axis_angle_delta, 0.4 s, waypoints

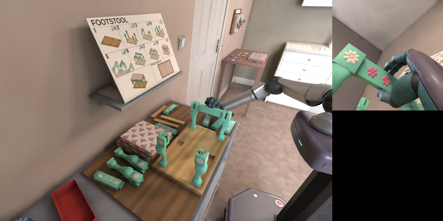R 501 -90 186, 21 98 2, 1 -2 100, 34, tips 15 23 124, 24 72 126, 6 72 126, -10 43 56, -22 42 51. Base. Camera 467 678 659, 29 -78 -55, -93 -36 1

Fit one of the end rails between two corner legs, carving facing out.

position: 0.0 0.0 0.0; rotation: -0.42 -0.91 0.00 0.4; gripper: 5.9; thumb: 0.0 -1.4 0.0; index: 0.0 1.3 -0.1; middle: 0.0 1.4 -0.1; ring: 0.0 -0.3 0.3; little: 0.1 -0.3 0.3
base: 0.0 0.0 0.0
